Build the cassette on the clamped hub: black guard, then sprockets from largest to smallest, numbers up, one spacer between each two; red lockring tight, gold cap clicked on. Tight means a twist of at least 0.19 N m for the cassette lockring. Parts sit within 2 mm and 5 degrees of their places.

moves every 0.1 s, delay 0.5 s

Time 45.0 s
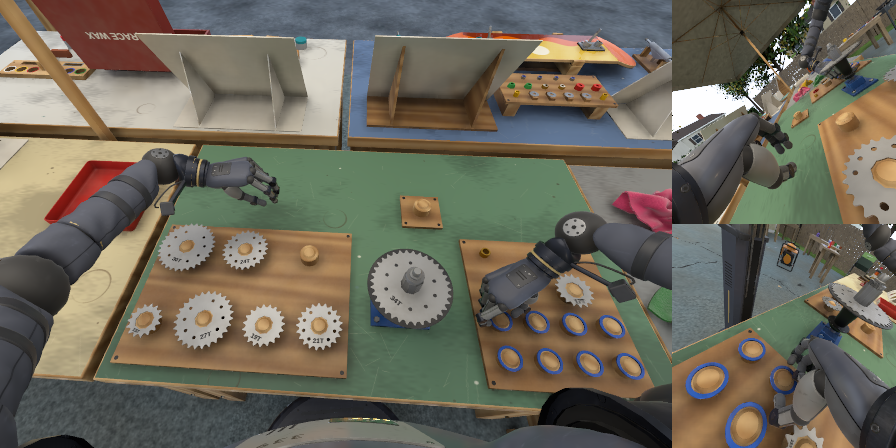C555 R579653297505597475404497471030t516516607i516579607m506544574r490540566l478539560e631569260 L457636361556582506418556497020t516471624i524436626m506436625r490459566l479461560e396593287 E495555

Rt500504500i500496500
Rt499500500i500498500
Rt500502499i500496499m500500498r500500498l501500498
Rm500500497r500500497l501500497
Rt501504499m500500497r500500497
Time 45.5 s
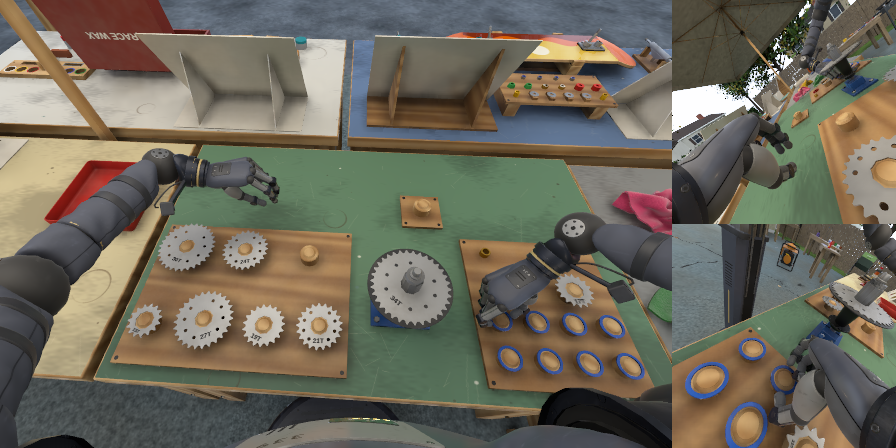C555 R579653297505597475404497471024t516520606i517574607m506544574r490540566l478539560e631569260 L457636361556582506418556497020t516471624i524436626m506436625r490459566l479461560e396593287 E495555

R500500500m500500497r500500498l500501498
Ri501496499m500500497r500501498
Rt500504499i501495499r500501498l500501498
R500499500t500506499i501494499m500500498r500501498
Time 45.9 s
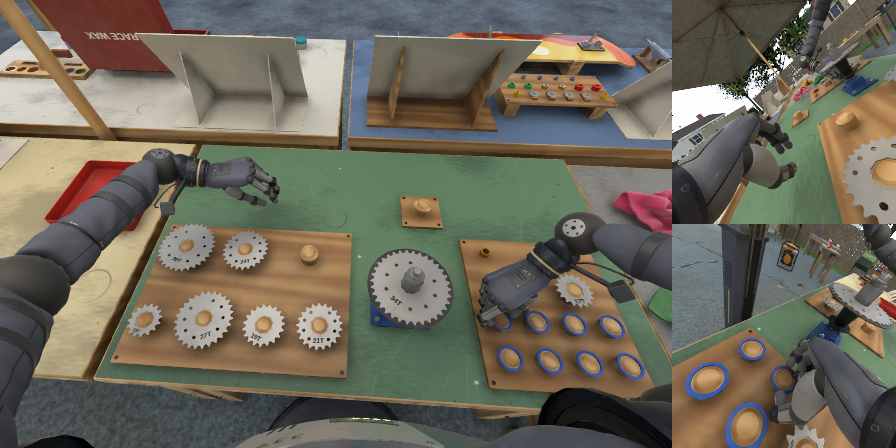C555 R579653297505597475404497471024t516520606i517573607m506544573r490540564l479539558e631569260 L457636361556582506418556497020t516471624i524436626m506436625r490459566l479461560e396593287 E495555

Ri501493498m500500498r500501498l500500498
R500498501t500507499i501492498m500500497r500501498l500500498
Rt500507498r500501497l500501498
R499499500t500505499i501495499m500500497l500501498
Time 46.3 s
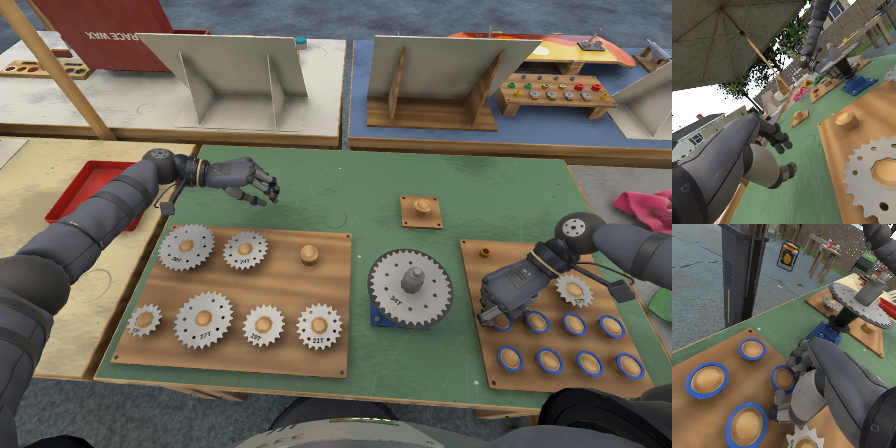C555 R579653297505597475404497471023t517520606i517573607m506544569r490541561l479540555e631569260 L457636361556582506418556497020t516471624i524436626m506436625r490459566l479461560e396593287 E495555

Rm500501498
hold
Rt500504499i500495498
R500499500i500496498m500500501
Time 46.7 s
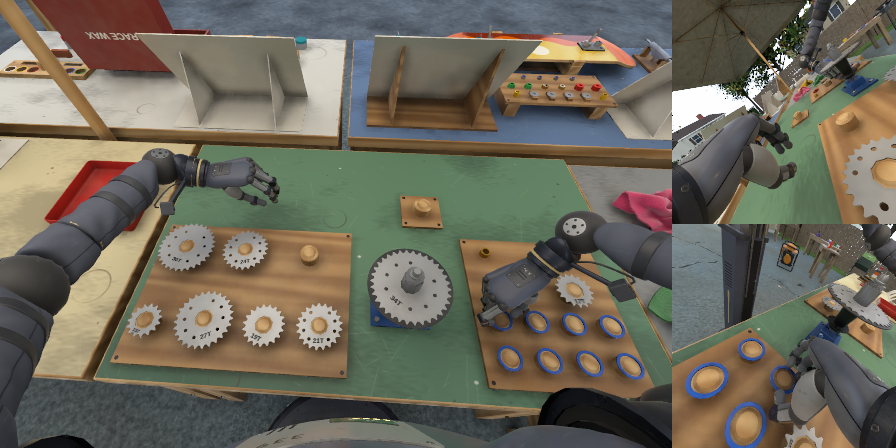C555 R579652297505597475404497471023t517520607i517573608m506544566r490542559l478541553e631569260 L457636361556582506418556497020t516471624i524436626m506436625r490459566l479461560e396593287 E495555

R500493500l501500501
R500485500t500503499m500500502r499500501
R498474500500499500500i501497499l500499502
R494465501500498500500m500499502r500499502
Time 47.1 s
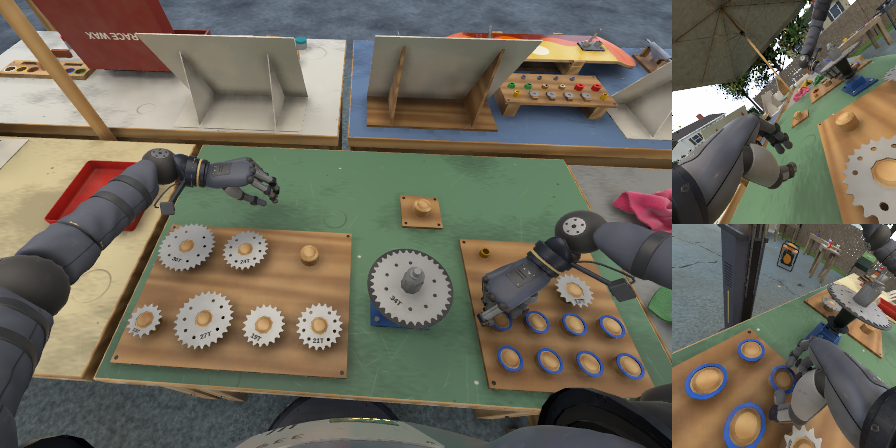C555 R579652297505597475404497471024t517520607i517573608m506545564r490542558l478541552e631569260 L457636361556582506418556497020t516471624i524436626m506436625r490459566l479461560e396593287 E495555

R486459502499497501500
R479457503499497501500l501500501
R475457504499497500500
R473458504499496500500i500496499
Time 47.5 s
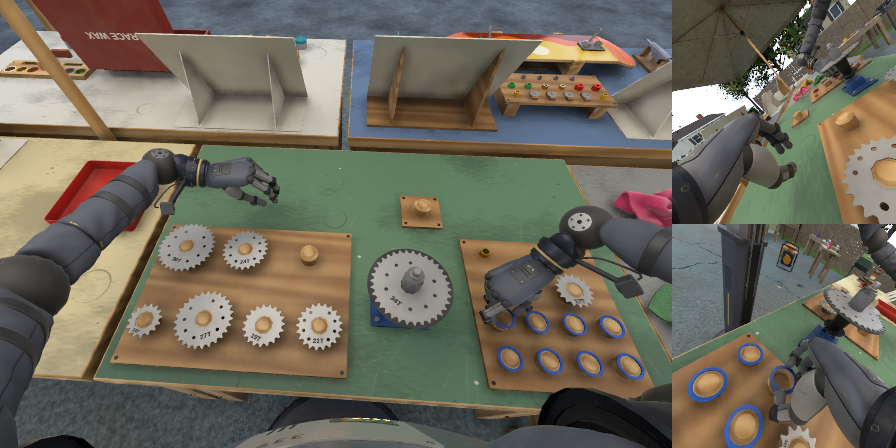C555 R579646297505597475404497471024t517520607i517573608m506545566r490542558l479541553e632566259 L457636361556582506418556497020t516471624i524436626m506436625r490459566l479461560e396593287 E495555

R470460504500496501500t500504499l500500499
R467464505500496501500i500495499m500501499r500501499
R461472506499496501500i501495498m500501498r500501498l500501498
R456481507499497501500
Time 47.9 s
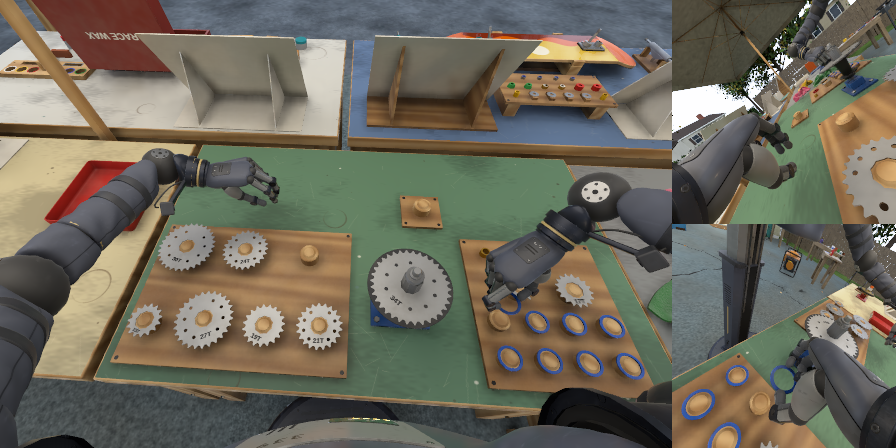C555 R569624299506596474406497466023t517520606i517573608m506544567r490541560l479540555e633563260 L457636361556582506418556497020t516471624i524436626m506436625r490459566l479461560e396593287 E495555

R457490507499497500500
R460496506500497500500t499502499i500497499e476516534
R465499505500498501500m500499502r500499501l500499501
R471500504500498501500r500499502l500499502
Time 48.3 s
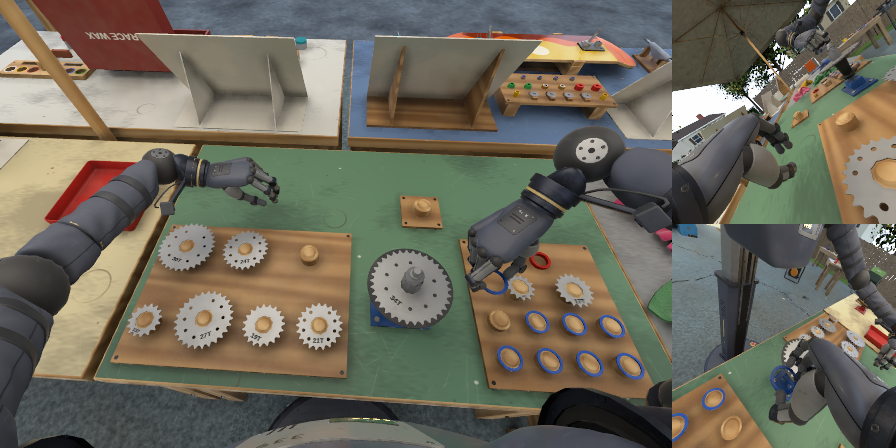C555 R555611301506597475408496460024t517520606i517573608m506544566r490542559l478541553e628570270 L457635361556582506418556497020t516471624i524436626m506436625r490459566l479461560e396593287 E495555

R478502502
R485505502
R492511501
R497516500
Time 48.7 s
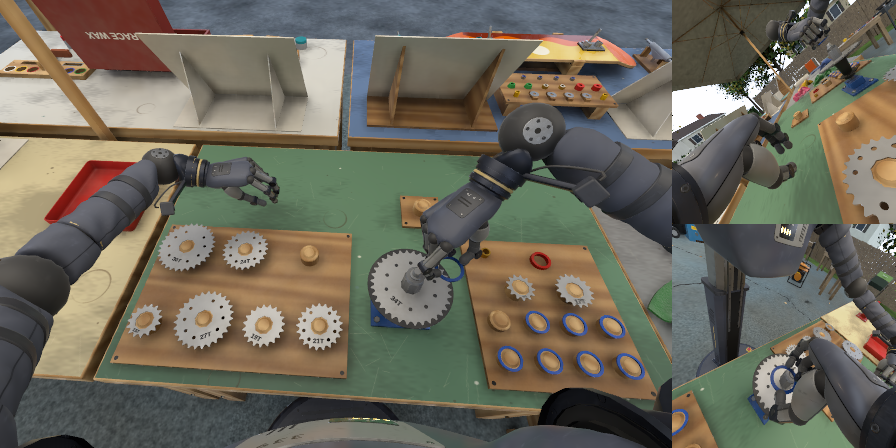C555 R538608303507596474410495456024t516520606i517573608m506544566r490542558l478541553e618578285 L457636361556582506418556497020t516471624i524436626m506436625r490459566l479461560e396593286 E495555

R500515500
R500511500
R500506500
hold
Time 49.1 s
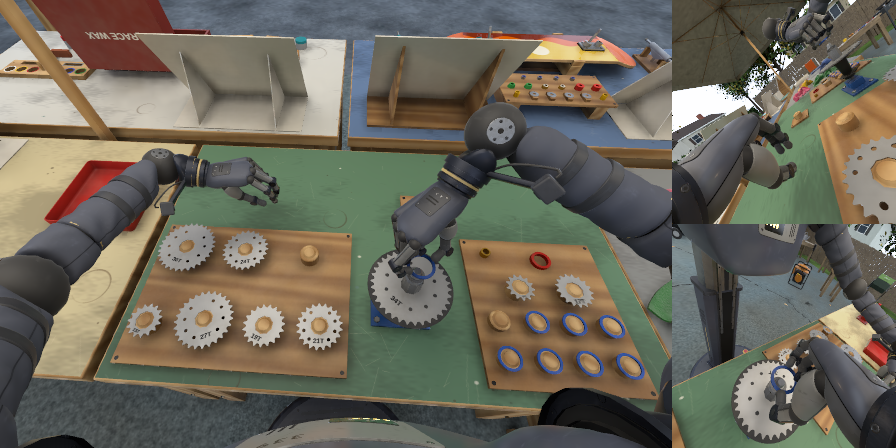C555 R531611304507596474411495455023t516520606i516574608m506544567r490541560l478540554e612582290 L457636361556582506418556497020t516471624i524436626m506436625r490459566l479461560e396593286 E495555

hold
hold
R501500500
R502502499
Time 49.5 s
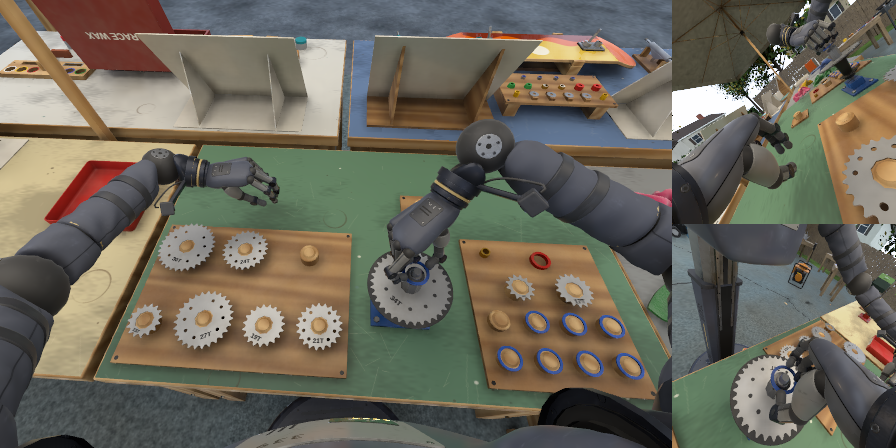C555 R530616304507596474411495455023t516520606i516574608m506544567r490541560l478540554e612583289 L457636361556582506418556497020t516471624i524436626m506436625r490459566l479461560e396593287 E495555

R501503499
R500504500
R500505500
R500505500
R500504500
R500503500
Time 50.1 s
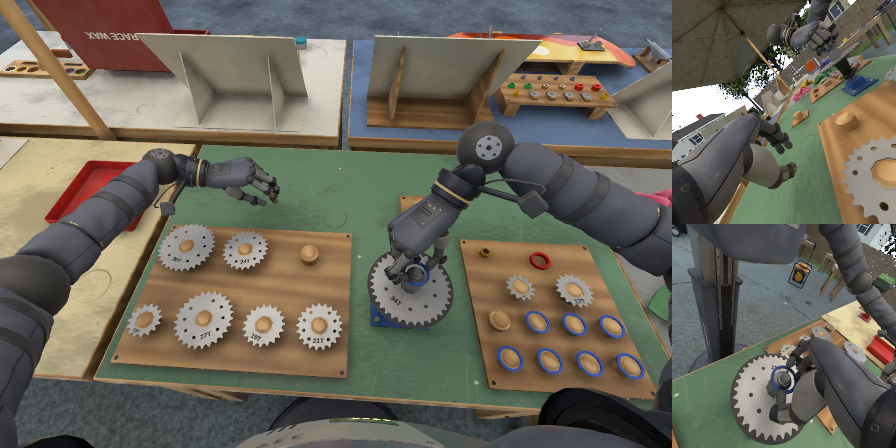C555 R531616304507596474411495456023t516520606i516574608m506544567r490541560l478540554e612583288 L457636361556582506418556497020t516471624i524436626m506436625r490459566l479461560e396593287 E495555

R500502500
R500502500
R500502500
R500502500t500502500m500500501
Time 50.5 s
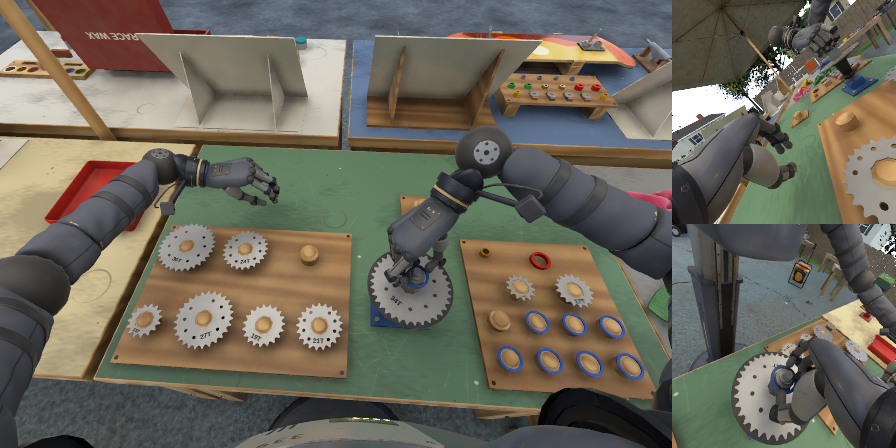C555 R531619304507596474411495456023t516520606i516574608m506544567r490541560l478540554e612584288 L457636361556582506418556497020t516471624i524436626m506436625r490459566l479461560e396593287 E495555

Rt500501500i500499500m500500501
Rt500499500i500501500m500500499
Rt499498500i500502500m500500499
Rt499496500i500504500
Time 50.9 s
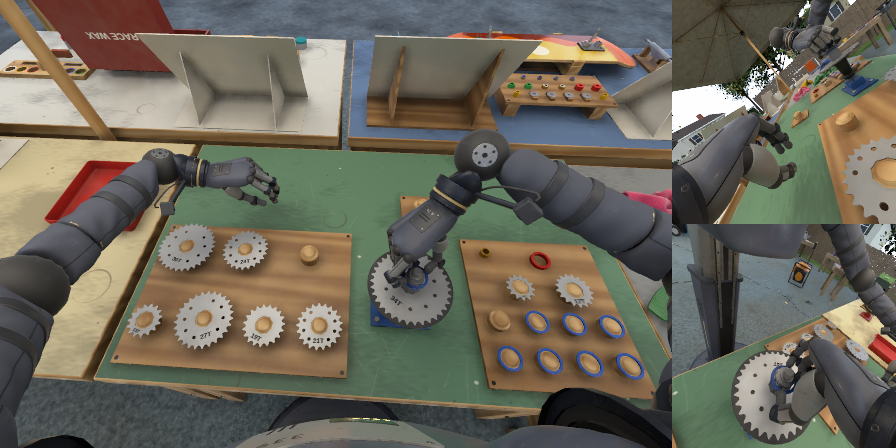C555 R531620304507596474411495455023t516520606i516574608m506544567r490541560l478540554e612585288 L457636361556582506418556497020t516471624i524436626m506436625r490459566l479461560e396593287 E495555

Rt500496501i500504500m500500503r500500502l500500502
Rm500500505r500499503l501499503
Rm500500505r500498503l501499504
Rm500500504r500499503
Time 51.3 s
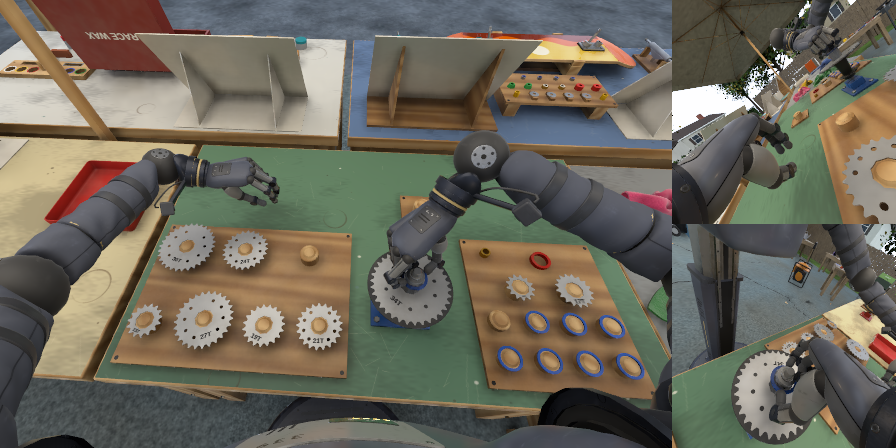C555 R531620304507596474411495456024t516520606i516574608m506544567r490541560l478540554e612585287 L457636361556582506418556497020t516471624i524436626m506436625r490459566l479461560e396593287 E495555

hold
R500499499m500500502l500500501
R500493499r500500501
R500486499
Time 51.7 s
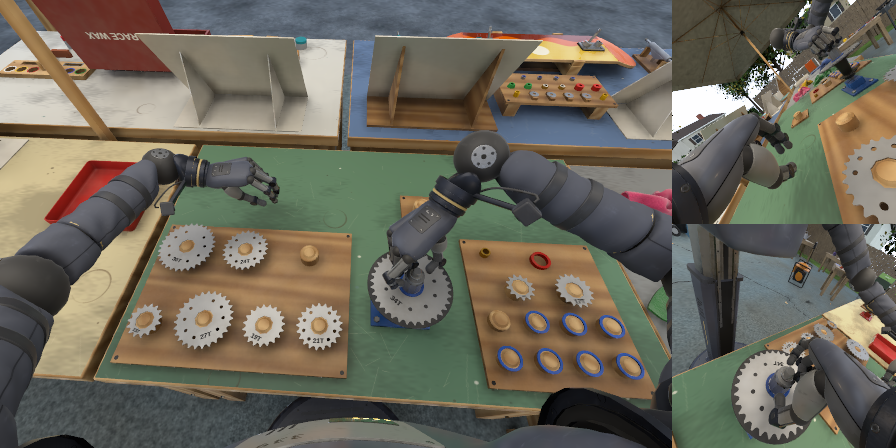C555 R531620304507596474411495456030t516516607i516578608m506543571r490541562l479539557e612585287 L457636361556582506418556497020t516471624i524436626m506436625r490459566l479461560e396593287 E495555

R500478500
R500472500
R500474500
R500481500
R500490500
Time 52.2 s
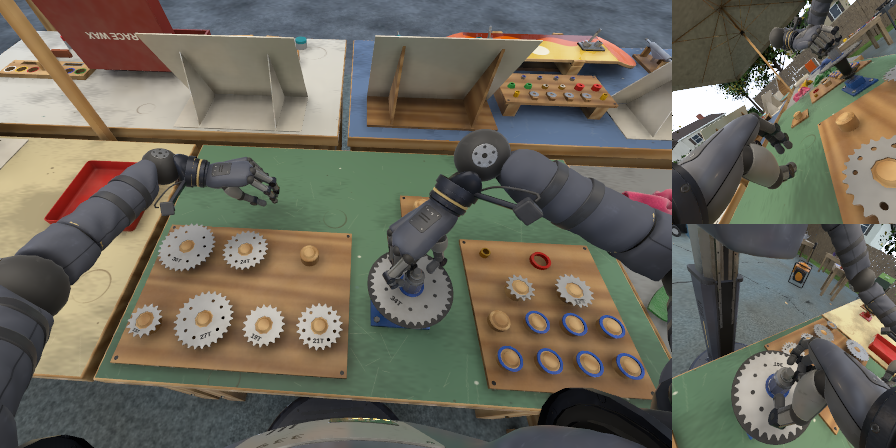C555 R531617304507596474411495456030t516516607i516578608m506543574r490540565l479539559e612584288 L457636361556582506418556497020t516471624i524436626m506436625r490459566l479461560e396593287 E495555

hold
hold
R500500500
Rt501498503i500503505m500500504
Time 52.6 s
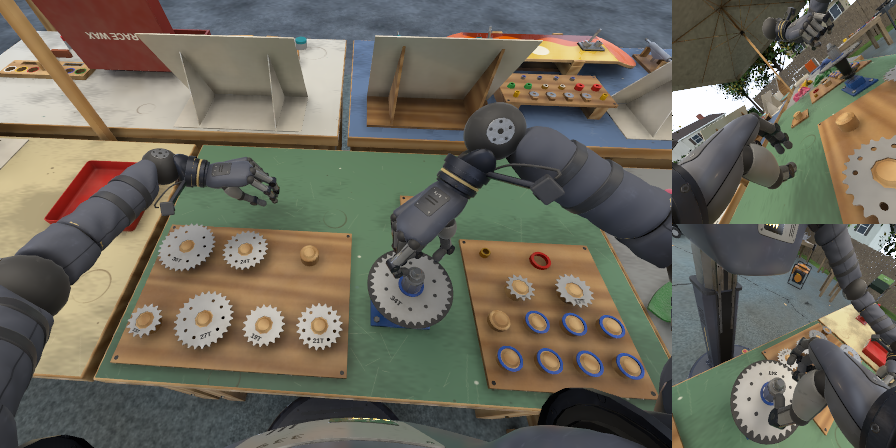C555 R531607304507596475411495455030t516516607i516578608m506543574r490540565l479539559e612580290 L457636361556582506418557497020t516471624i524436626m506436625r490459566l479461560e396593287 E495555

Rt502491512i501512514m499502521
Rt501482515i504522515m498522541
Rt496478511i506521509m500555543
Rt499484504i505509503m501552526
Rt499491500i504502500m502535508
Rt500496499i502502499m501517500
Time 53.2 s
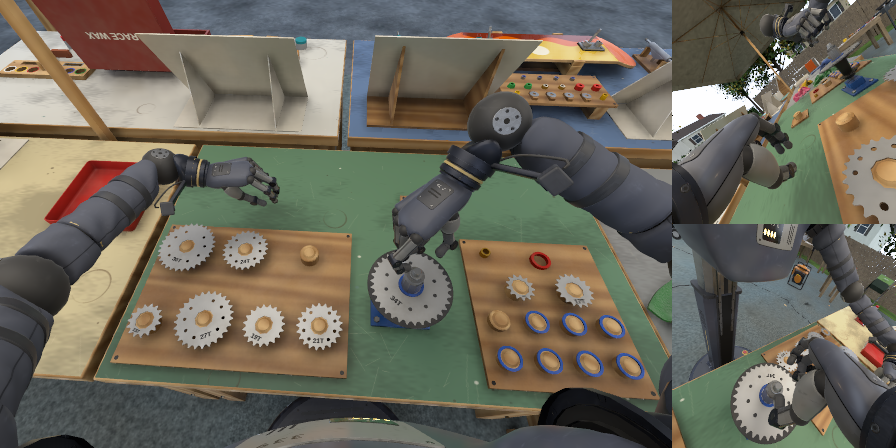C555 R531605304507596474411495456036t517512613i516584616m506543582r490540565l479539559e612580291 L457636361556582506418556497020t516471624i524436626m506436625r490459566l479461560e396593287 E495555

Ri501503499
hold
Rm500501500
hold
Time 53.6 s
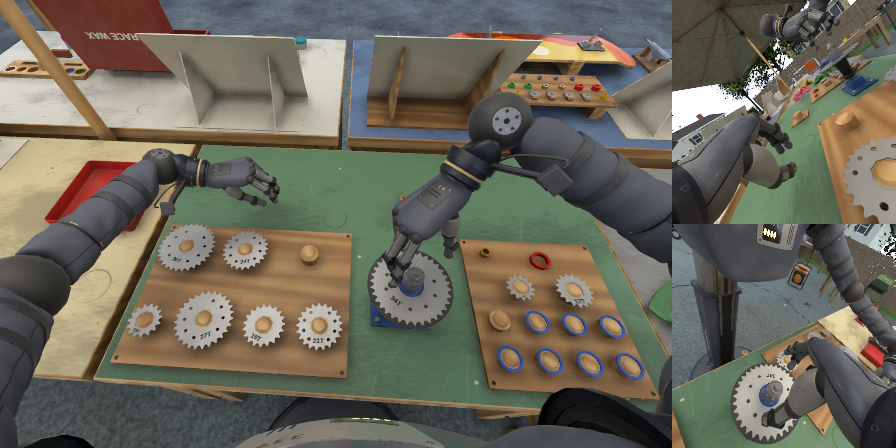C555 R531605304507596474411495456094t516491624i522604625m506595625r490540565l479539559e612580291 L457636361556582506418556497020t516471624i524436626m506436625r490459566l479461560e396593287 E495555

R498500502500500501500t500511501i500490501m500494500
R493500511500501503500t500517502i500484502m500488500
R486501520501503505500t500515501i500486501m500488500
R480505530502505508500t500513500i500488500m500488500
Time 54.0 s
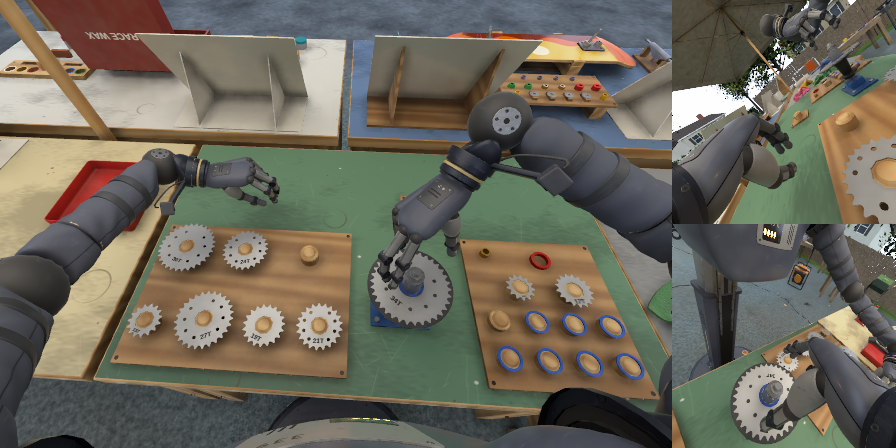C555 R531605304507596474411495456096t515488623i524606624m506607625r490540565l479539559e612580291 L457636361556582506418556497020t516471624i524436626m506436625r490459566l479461560e396593287 E495555

R476509536502507510500t500511500i500490500m500488500
R474514538502508511500t500512500i500489500m500488500e483512509
R473518539503507512500t500511500i500489500m500488500e482513508
R474521538503507512500t500509500i500488500m500488500
R474523537503508511500t500509500i500487500m500488500
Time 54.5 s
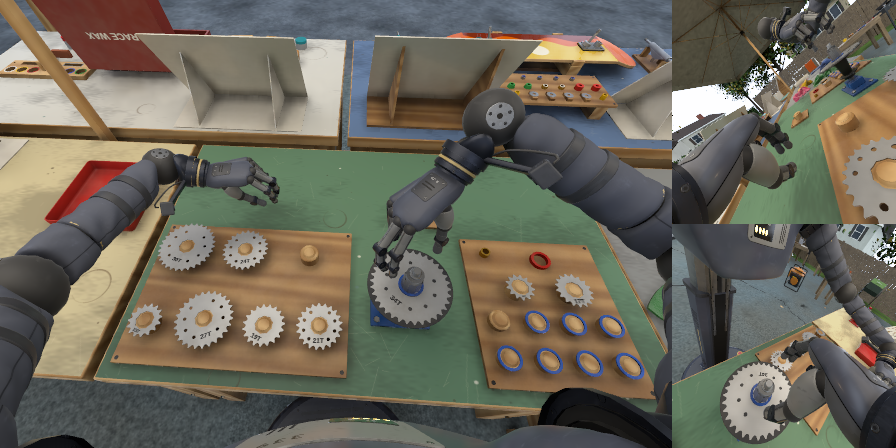C555 R526606311500597475410490458073t515504625i524590626m506594625r490540565l479539559e608583294 L457636361556582506418556497020t516471624i524436626m506436625r490459566l479461560e396593287 E495555

R474524537503508511500t500509500i500494500m500488500
R475525537503508512500t500503500i500495500m500495500
R475524537503508512500t500504500m500496500
R475524536503507511500t500503499i500496499m500498499
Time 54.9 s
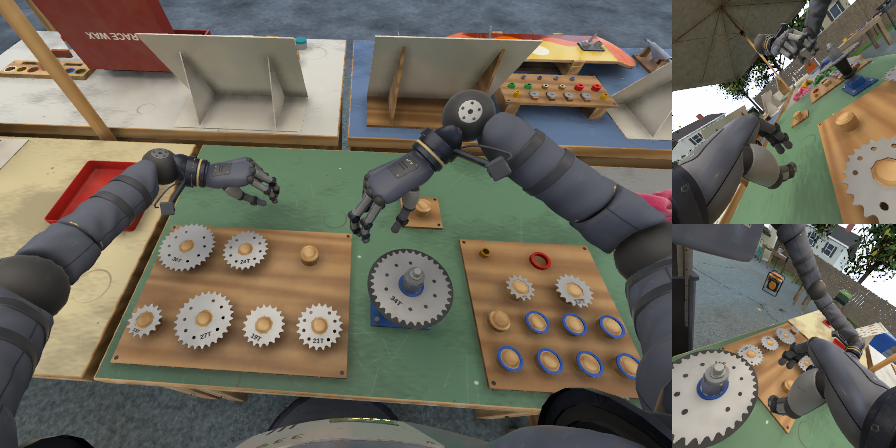C555 R514613328481596479409475468043t515519625i524575626m506578625r490540565l479539559e599589298 L457636361556583506417556497020t516471624i524436626m506436625r490459566l479461560e396593287 E495555

R477522534503507510500t500501500i500499500m500499500
R479520530503506509500t500501500m500499500
R483516525503505508500i500501500
R487512519502504506500
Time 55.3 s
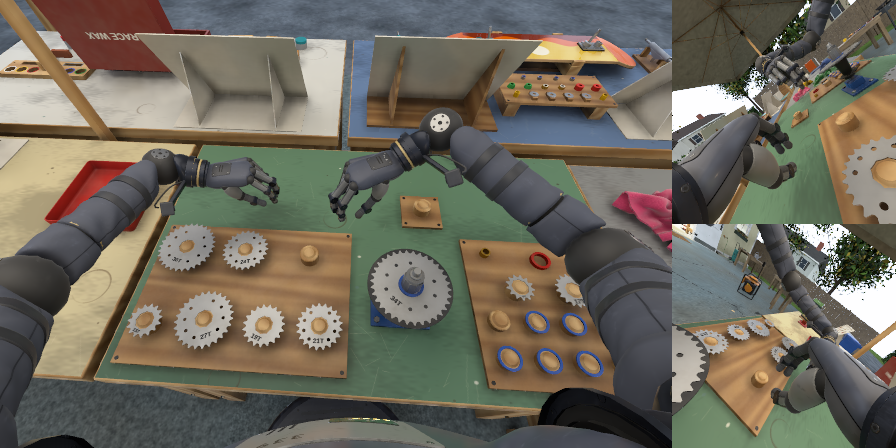C555 R500625347460591486412458478024t515527625i524565626m506566625r490540565l479539559e587597300 L457636361556583506417556497020t516471624i524436626m506436625r490459566l479461560e396593287 E495555

R491509513501503504500
R494506508
R497502504501501500500
hold
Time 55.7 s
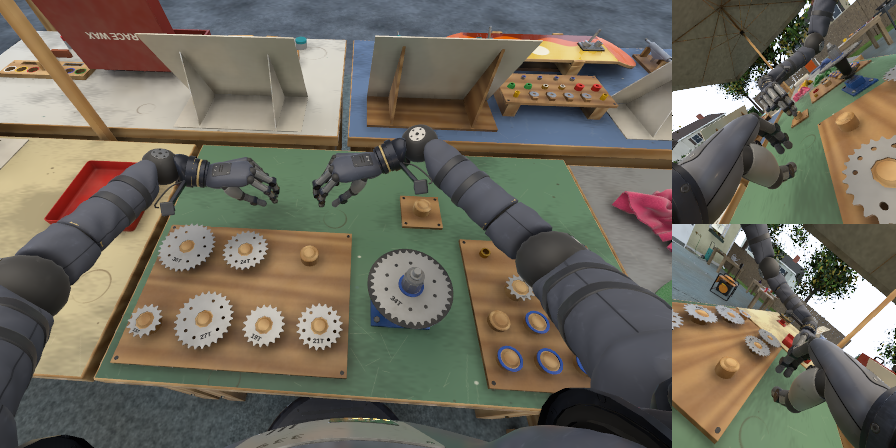C555 R491632359448585491416448484021t515529624i524564626m506565625r490540565l479539559e573601303 L457636361556582506418556497020t516471624i524436626m506436625r490459566l479461560e396593286 E495555

hold
R501500499
Re504497502
Re507493504
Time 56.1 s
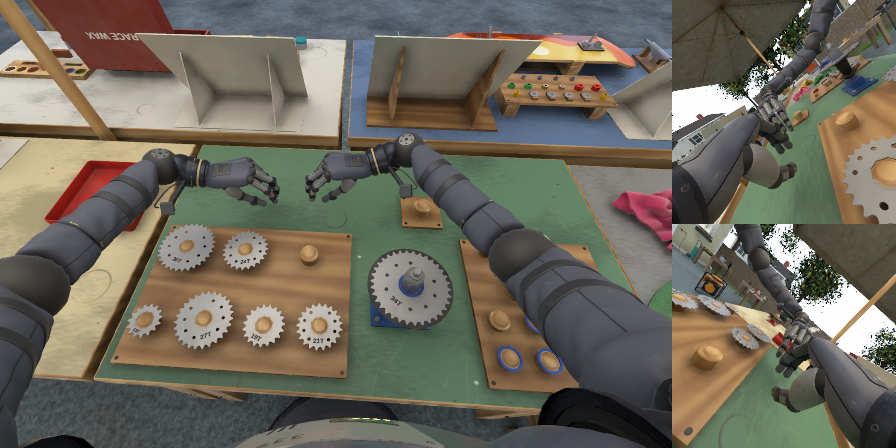C555 R487636364444583494419444486020t515529624i524564625m506564625r490540565l479539559e567601304 L457636361556582506418556497020t516471624i524436626m506436625r490459566l479461560e396593287 E495555

Re508490506
Re508489506
Re507489506
hold
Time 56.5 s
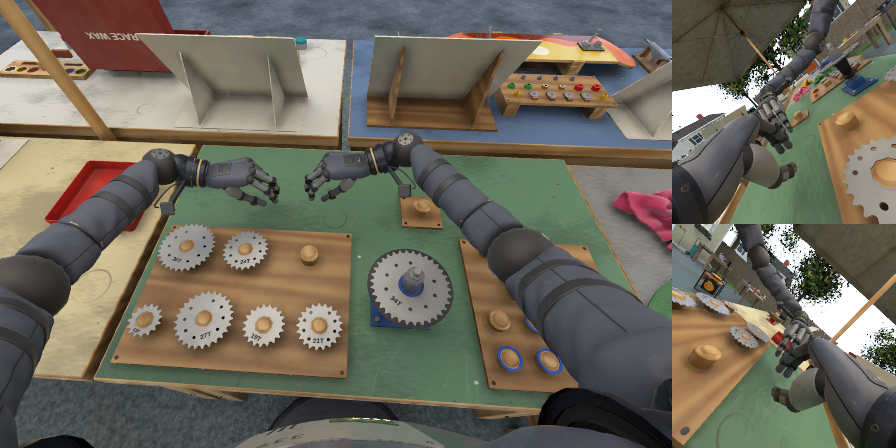C555 R487636364444583495418444486020t515529624i524564625m506564625r490540565l479539559e568601304 L457636361556582506418556497020t516471624i524436626m506436625r490459566l479461560e396593287 E495555

hold
hold
B500500504
R500500500 B500500515
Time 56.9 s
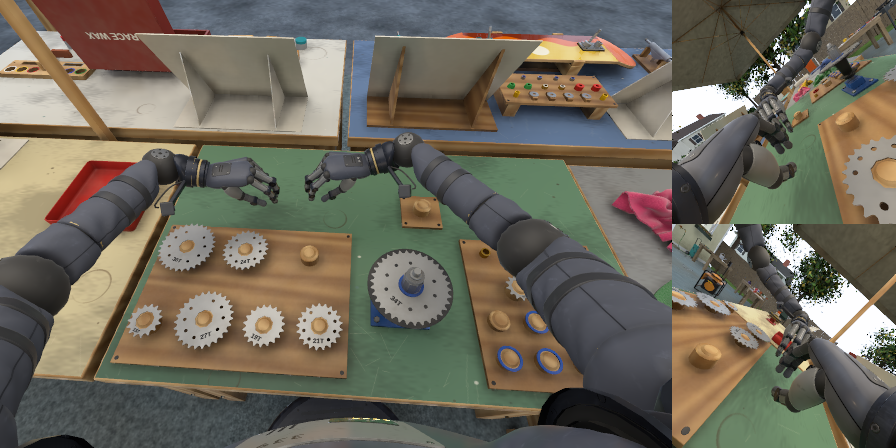C555 R487636364444583495418444486020t515529624i524564625m506564625r490540565l479539559e572597307 L457636361556582506418556497020t516471624i524436626m506436625r490459566l479461560e396593287 E495555

B500500530
R497500500 L498500499 B500500544
L497500499 B500500556
R498499499 B500500564
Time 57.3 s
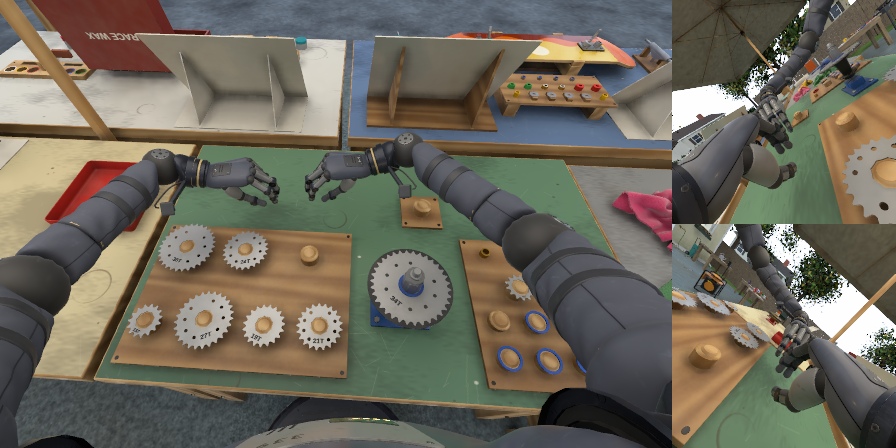C555 R487636364444583495418444486020t515529624i524564625m506564625r490540565l479539559e572596307 L457636361556582506418556497020t516471624i524436626m506436625r490459566l479461560e396593287 E495555

B500500568
R500500500 L500499499 B500500568
R500500500 B500500565
B500500558
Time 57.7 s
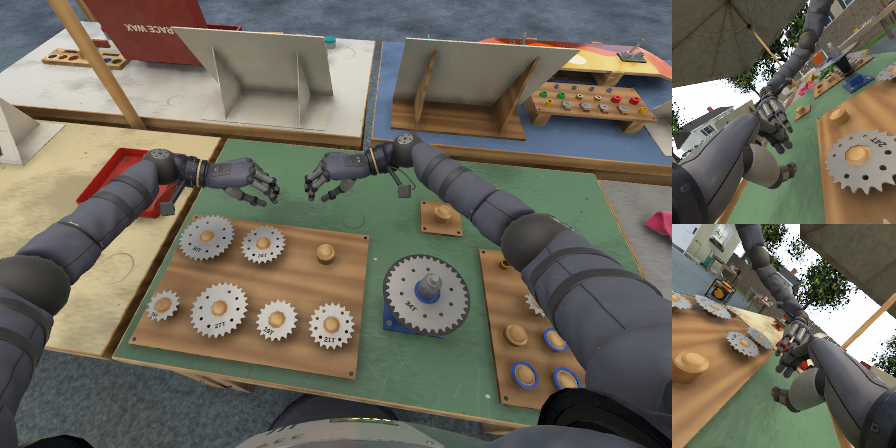C555 R487636364444583495419444486020t515529624i524564625m506564625r490540565l479539559e571596307 L457636361556583506417556497020t516471624i524436626m506436625r490459566l479461560e396593286 E495555

B500500547
B500500534
R503500500 L502500500 B500500519
L503500501
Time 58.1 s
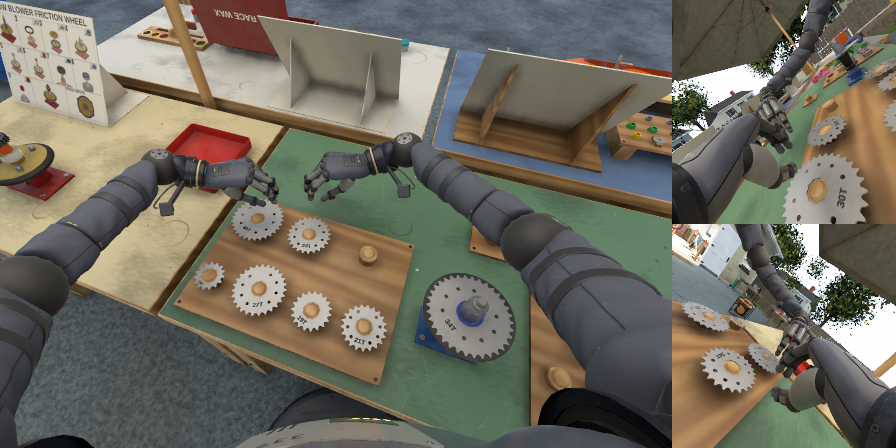C555 R487636364444583495418444486020t515529624i524564625m506564625r490540565l479539559e571596307 L457636361556582506418556497020t516471624i524436626m506436625r490459566l479461560e396593286 E495555

hold
R501500500
hold
hold
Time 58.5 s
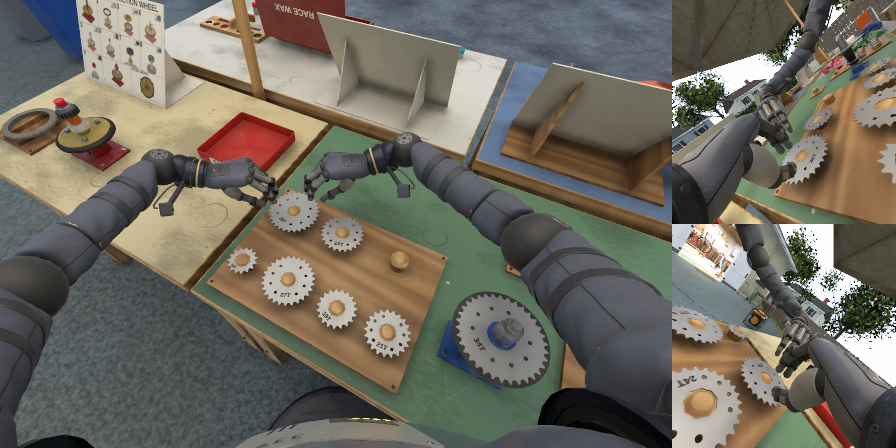C555 R487636364444583495418444486020t515529624i524564625m506564625r490540565l479539559e572596307 L457636361556582506418557497020t516471624i524436626m506436625r490459566l479461560e396593286 E495555

R500507500 L500507500
R501515500 L500514500
R501519500 L500519500
R501519500 L500519500
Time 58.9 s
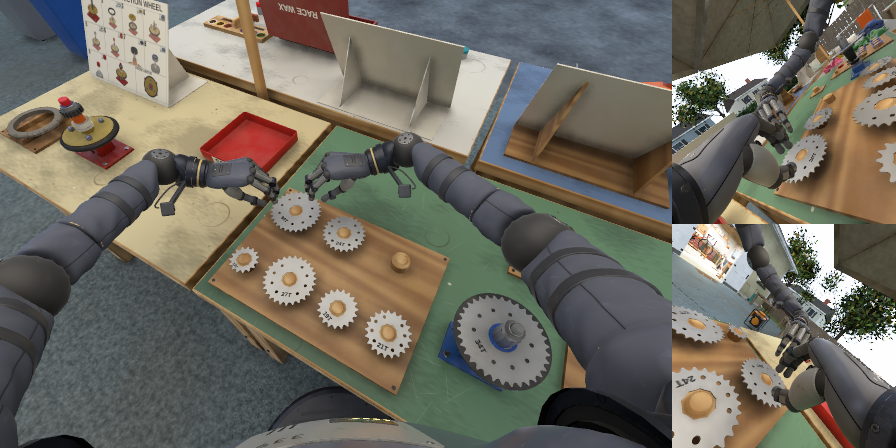C555 R487636364444583495418444486020t515529624i524564625m506564625r490540565l479539559e572596307 L457636361556582506418556497020t516471624i524436626m506436625r490459566l479461560e396593287 E495555

R500516500 L500516500
R500512500 L500512500
R499508500 L502509500
R497506500 L504507500
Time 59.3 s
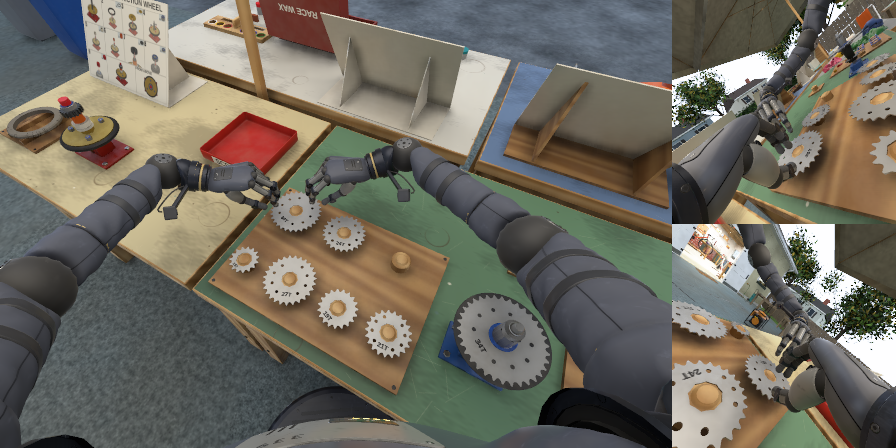C555 R487641364444583495418444486020t515529624i524564625m506564625r490540565l479539559e569598307 L457641361556582506418557497020t516471624i524436626m506436625r490459566l479461560e399595287 E495555

R494504500 L506504500
R493501499 L507501501
R495500499 L505500501
hold
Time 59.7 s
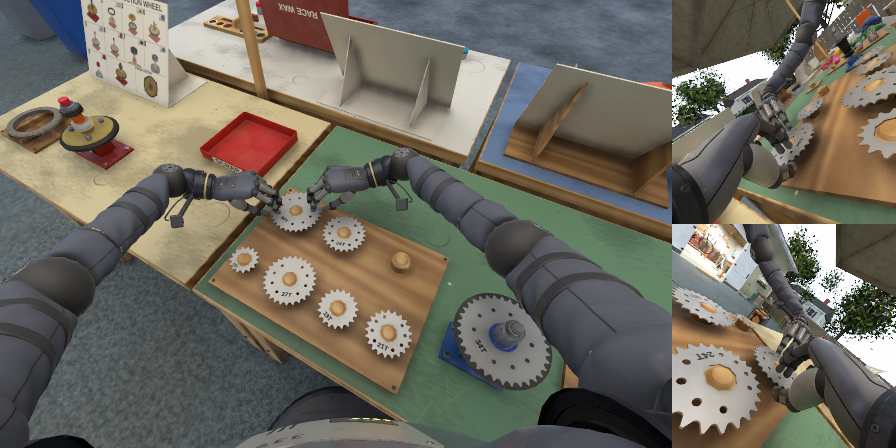C555 R487647365444583495419444486020t515529624i524564625m506564625r490540565l479539559e566599306 L457647361556582506418557497020t516471624i524436626m506436625r490459566l479461560e402597288 E495555

R500500500
Rt500504500i500496500m500496500 Lt499497500i500505500
Rt500505500i500495500m500495500 Lt499496500i500506500
Rt500505500i500495500m500500499 Lt500496500i500504499
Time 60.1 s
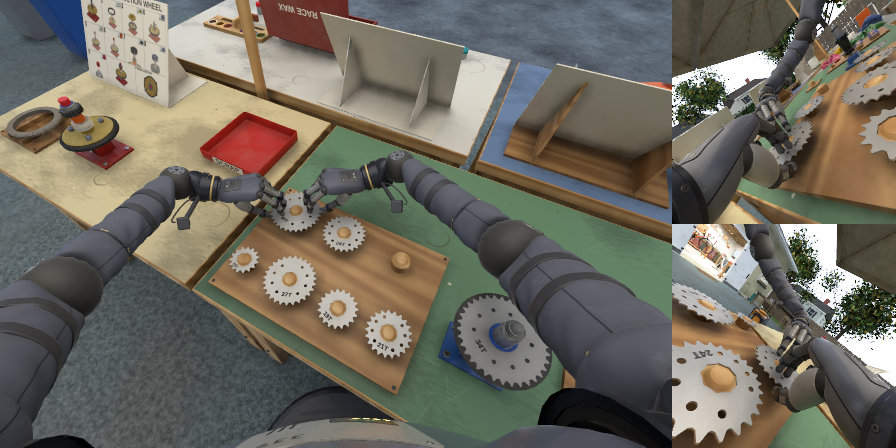C555 R485648364444583495418444486020t515529624i524564625m506564625r490540565l479539559e563600307 L460648362556582506418557497020t516471624i524436626m506436625r490459566l479461560e404597289 E495555

Rt500502499i500499500m500498499 Lt500498500m500501500
Rt500507498i499497499m500497499l500500499 Lt501494498i499505498m500503499r500500498l500500499
Rt500508497i499496498m500496499r500501498l500500498 Lt501493498m500503499r500500497l501500497
Rt500508498r500500497l501500497 Lt501493498i499506499m500503499r500500497
Rt501509498m500496499 Lt501492498i499507498m500503499r500500497l501500497
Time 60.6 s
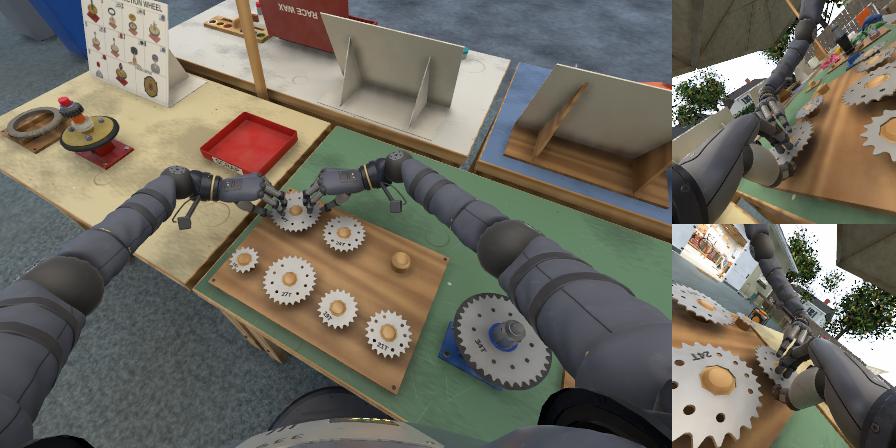C555 R485648364444583495419444486016t515531625i524561626m506562625r490540565l479539559e563600307 L460648362556582506418557497017t515469625i524438626m506436625r490459566l479461560e404597289 E495555

Rt501510497i500496499r500500497l501501498 Lt501491498i499508498m500504499r500500497
Rt501512497m500495498r500500497l500500498 Lt501490497r500500497l500500498
Lt501489497r500500497l500500498
Ri499495499m499494498r500500497l500500498
Lr500499497l500499498
